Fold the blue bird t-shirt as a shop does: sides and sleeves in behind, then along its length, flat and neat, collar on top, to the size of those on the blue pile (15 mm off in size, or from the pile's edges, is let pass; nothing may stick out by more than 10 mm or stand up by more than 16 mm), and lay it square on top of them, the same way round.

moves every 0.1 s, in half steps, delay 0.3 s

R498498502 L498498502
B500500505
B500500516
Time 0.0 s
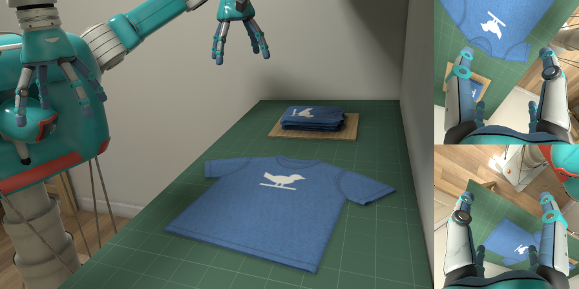C521 R431526391500600499563501578126t500427623i572500623m500572623r428500623e400486327 L511521452500600500436500423126t500573623i573500623m500427623r427500623e484481518

B500500533
R499496504 L499496506 B500501548
B500503558
B500504564
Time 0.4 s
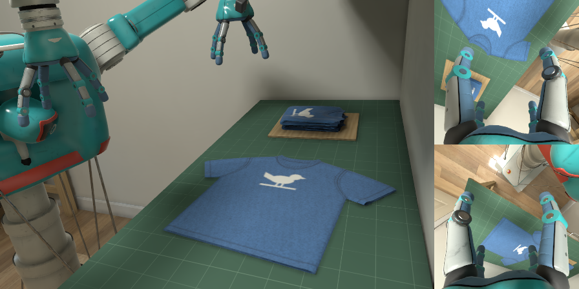C521 R432526392500600499561501580126t500427623i572500623m500572623r428500623e401486328 L510521455500600500439500421126t500573623i573500623m500427623r427500623e483481520

L500498500 B501506568
B501508565
B500510557
B500512545
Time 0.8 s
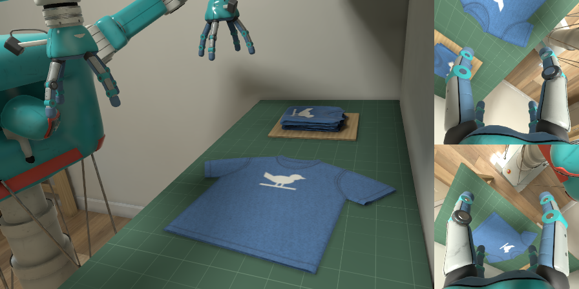C521 R437526402500600499545501589126t500427623i572500623m500572623r428500623e417486332 L502521478500600500454500411126t500573623i573500623m500427623r427500623e465481536

B500514534
B499516519
L500498498
L497496497
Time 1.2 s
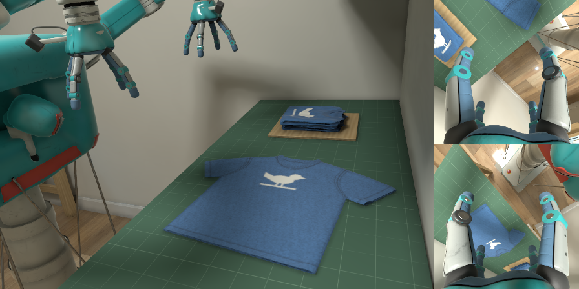C521 R441526411500600499531501595126t500427623i572500623m500572623r428500623e434486340 L493521496500600500468500405126t500573623i573500623m500427623r427500623e445481549

R496498499
R498498502 L500498502
hold
hold
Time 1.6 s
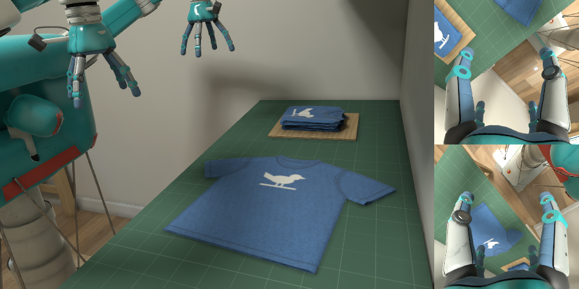C521 R441526412500600499529501596126t500427623i572500623m500572623r428500623e436486342 L491521499500600500471500404126t500573623i573500623m500427623r427500623e441481551

hold
hold
hold
Li501500500r499500500 B500500500
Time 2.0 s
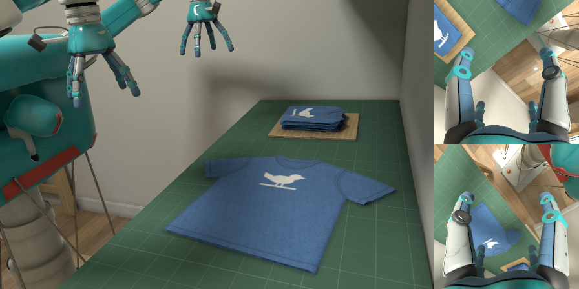C521 R440526413500600499528501596126t500427623i572500623m500572623r428500623e436486342 L490521500500600500471500404126t500573623i573500623m500427623r427500623e440481551

Li507500497r493500497
Li513500493r487500493
L500498498i519500488r481500488
R500498498
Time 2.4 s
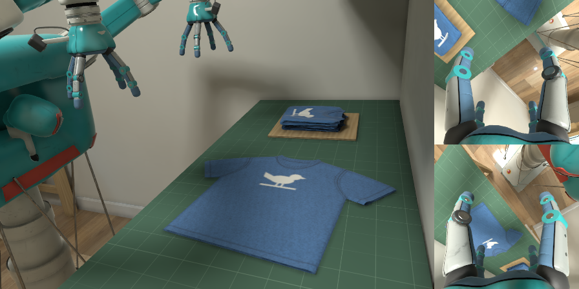C521 R440526413500600499528501596126t500427623i572500623m500572623r428500623e436486342 L490521500500600500472500404126t500573623i574500623m500427623r426500623e439481551

Li512500491r488500491
Li507500494r493500494
L498496500i504500497
hold
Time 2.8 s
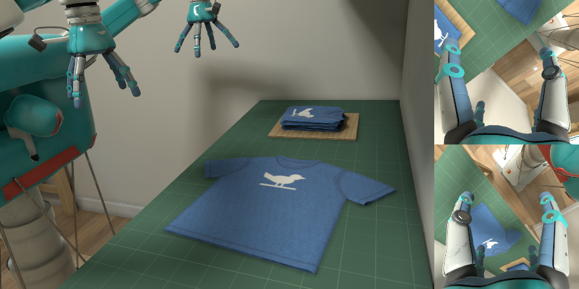C521 R440526413500600499528501596126t500427623i572500623m500572623r428500623e436486342 L490521500500600500472500404126t500573623i591500613m500427623r409500613e440481551

Ri501500499r499500499
Ri507500497r493500497
Ri512500494r488500494
Ri519500489r481500489 L498498502
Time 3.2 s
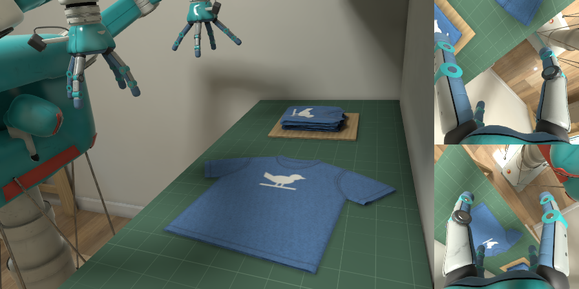C521 R440526413500600499528501596126t500427623i572500623m500572623r428500623e436486342 L490521499500600500471500404126t500573623i597500608m500427623r404500608e440481551

L498498502
Ri511500492r489500492
Ri508500494r492500494
L497498503
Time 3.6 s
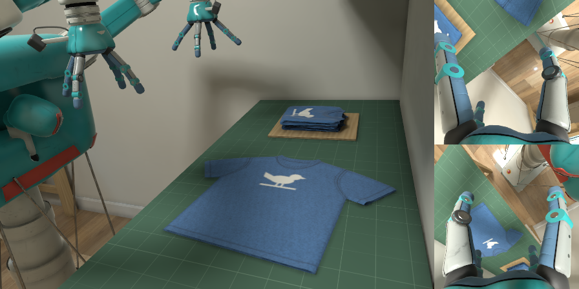C521 R440526413500600499528501596126t500427623i583500618m500572623r417500618e436486342 L490521499500600500471500404126t500573623i596500609m500427623r404500608e440481551

R500498502
R502500498500498500500t500507500m500493500 L501498496500498500500t500492500m500508500
R512502491500494500500t500512500m500488500 L509502486500494500500t500488500m500512500
R520506484500490500500t500512500m500489500 L517508477500490500500t500488500m500511500
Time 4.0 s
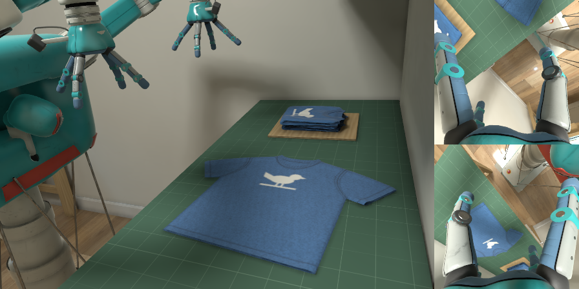C521 R440526413500600499528501596126t500427623i596500609m500572623r404500609e436486342 L490521500500600500471500404126t500573623i596500609m500427623r404500608e440481551

R524508483500488500500t500509499m500490499 L520512474500486500500t500491499m500511499
R527508481500486500500t500507500m500490500 L521512472500486500500t500493500m500511500
R527510480500484500500t500505500m500489500 L521512470500484498500t500495500m500511500
R528514478500482498500t500505500m500488500 L524516468500482498500t500495500m500512500
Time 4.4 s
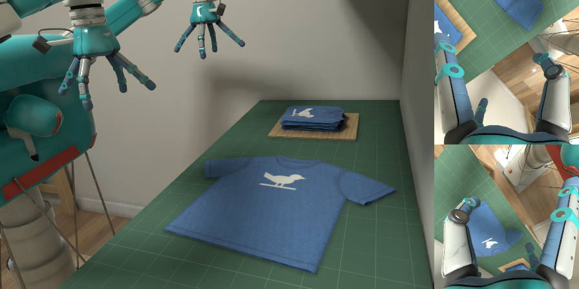C521 R443527411500600499524501597111t500438624i596500608m500562624r404500608e436487341 L492522497500600499475500403110t500562623i596500609m500438624r404500608e443480549

R530514478500482498500t500506500m500489500 L524518467500482500500t500494500m500512500
R532514478500482500500t500507500m500489500 L524518467500482500500t500493500m500512500
R532516478498482500500t500508500m500488500 L526520467500482500500t500492500m500512500
R530520478498480500500t500508500m500488500 L526522467500480500500t500492500m500512500
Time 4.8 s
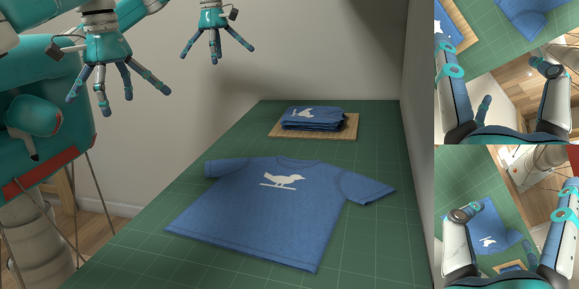C521 R450530406500600500510500599089t500446623i596500608m500549623r404500608e436491337 L498527489500600500489500401088t500554623i596500609m500452623r404500608e449480544

R530522478500478500500t500508500m500488500 L526524467500478498500t500492500m500512500
R530524478500478500500t500508500m500489500 L524526467500478498500t500491500m500505500
R530524478500478498500t500512500m500494500 L524526468500478500500t500488500m500506500e526502469
R529524480500478498500t500512500m500496500 L524528468500478500500t500488500e524502468
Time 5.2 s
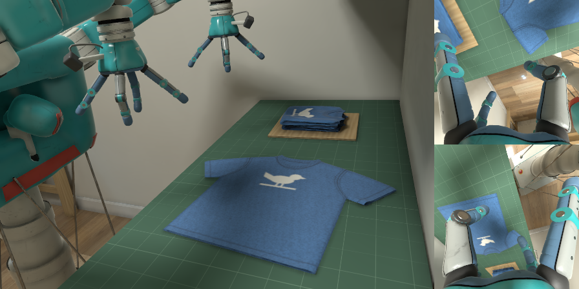C521 R457535401500600499495501600067t500455623i596500608m500536624r404500608e436495334 L504532482500600500504500400066t500544623i596500609m500465623r404500608e456480538

R527526480500478500500 L524530468500478498500t500495499m500505499e523506470
R527530480500478500500t500507497i499500501m500486495r501500501 L521534470500476498500t500488496i498500501m500521492r501500501e523508470
R524532483500476500500t500503500i499500500m500499500r501500500 L521534472498476500500t500497499i500500499m500502499r500500501
R522532483500476500500t500507498i499500501m500491497r501500501 L520534474500476500500t500487496i499500501m500515494r501500501
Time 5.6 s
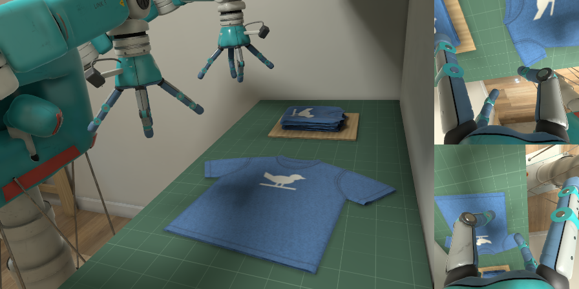C521 R464541396500600500478500598046t500468623i596500608m500528624r404500608e436500331 L510539474500600500521500402046t500531623i596500609m500472623r404500608e462481531

R520534484500476498500t500514495i497500503m500484492r503500503 L517536477500476498500t500501502i502500499m500491503r499500500
R520536486500478498500t500500501i501500499m500505501r499500499 L516536477500478498500m500492503
R517536488500478500500 L515536481500478500500
R517536488498476500500 L514538483500476500500
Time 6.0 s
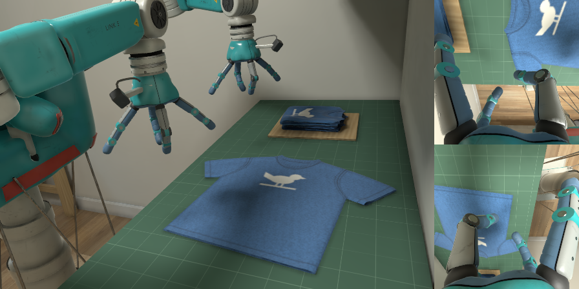C521 R470548392500600500461500592032t500475622i596500609m500521622r404500609e436505330 L515547468500600500539500408025t500522620i596500609m500483619r404500609e467483524

R515538489498476500500 L512540482500476498500i501500499
R512538491500478500500 L510540484500478498500
R510538492500478500500 L509538488498480498500
R508538494500478498500 L509538490498478500500
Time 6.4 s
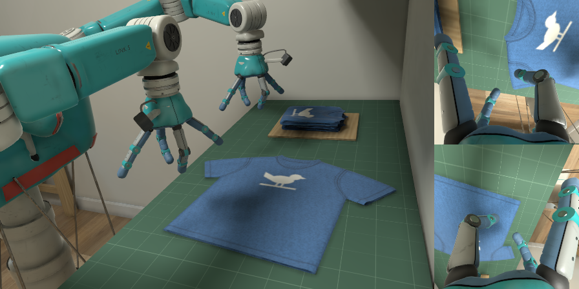C521 R474556390500600500447500585037t500474623i595500609m500524622r405500609e436510329 L518555464500600500553500415038t500526623i595500609m500474623r403500608e471487518

R507538495500480498500 L506538491500478500500
R508536494500482500500 L504538491500480500500
R503536495500482500500 L504536493500482498500
R503536497500482500500 L503536497500482498500
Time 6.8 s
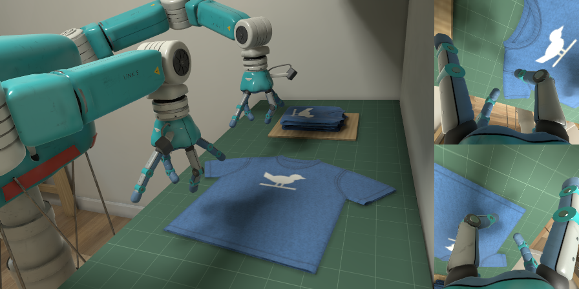C521 R477566387500600500432500573040t500474623i596500608m500527623r404500608e436515328 L521566461500600500568500427039t500526623i595500610m500474623r403500608e474492514

R502534498500482500500 L503534497500484500500
R500532498500484500500 L500532498500484500500
R500530500500486498500 L500530498500486500500
R498528500500486500500 L500528500500488500500
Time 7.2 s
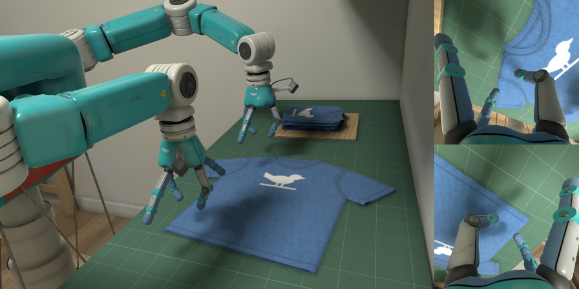C521 R479575386500600500422500563040t500474623i596500608m500527623r404500608e435520328 L522574459500600500578500437039t500526623i595500610m500474623r403500608e476496511

R498524500500488500500 L498526500500488498500
R500518500500490500500 L498518500498490498500e501502496
hold
L500498500
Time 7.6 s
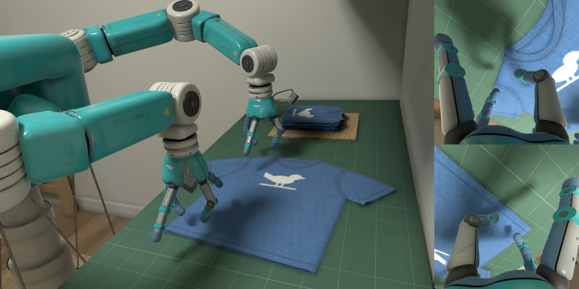C521 R479582386499600500416500554040t500474623i596500608m500527623r404500608e435524329 L522582459500600500584500446039t500526623i595500610m500474623r403500608e477500509

hold
hold
hold
L498496502
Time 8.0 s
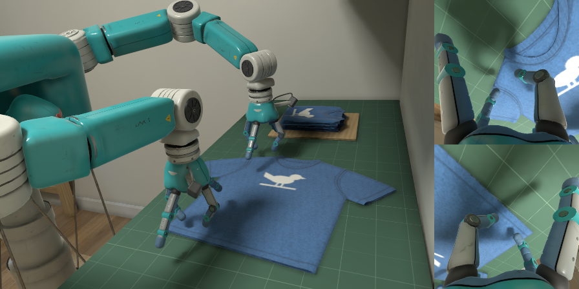C521 R479584386499600500414500551040t500474623i596500608m500527623r404500608e435525329 L522584459501600500586499449039t500526623i595500610m500474623r403500608e478500509

R498494502 L496494501
hold
hold
R498498500
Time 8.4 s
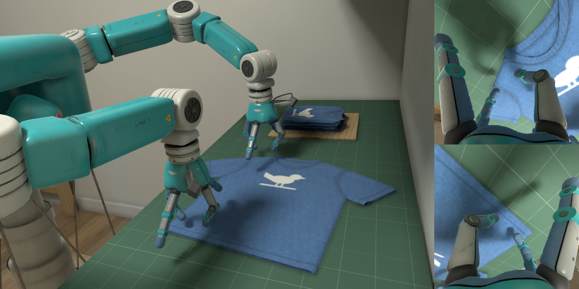C521 R479584386499600500414500551040t500474623i596500608m500527623r404500608e435525329 L522584459500600500586499449039t500526623i595500610m500474623r403500608e478500509

hold
Rt500496500m500503500 Lt500503500m500496500
R498502502t500495500m500505500 L498502498t500505500m500494500
R497508503 L497508495t500505500m500495500
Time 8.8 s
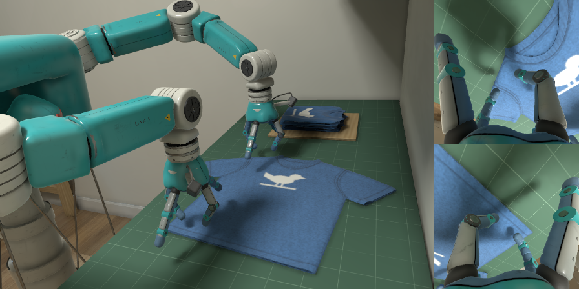C521 R479584386499600500414500551040t500474623i596500608m500527623r404500608e435525329 L522584459501600500586499449039t500526623i595500610m500474623r403500608e478500509

R497514503 L495512493502500500500
R497514503500500498500 L496514491
R499514504 L496514491
R499512506 L497512493
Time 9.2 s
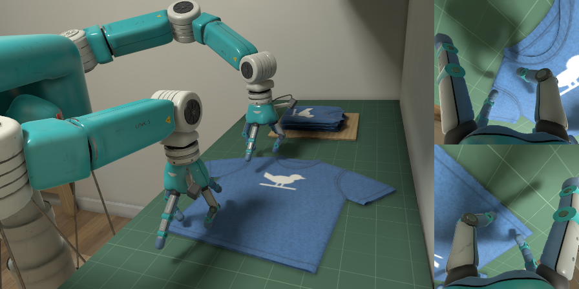C521 R479585387499600500414500551048t500469623i596500608m500531623r404500608e435526329 L522585458500600500586500449049t500531623i595500610m500469623r403500608e478501508

hold
L498500500
hold
hold
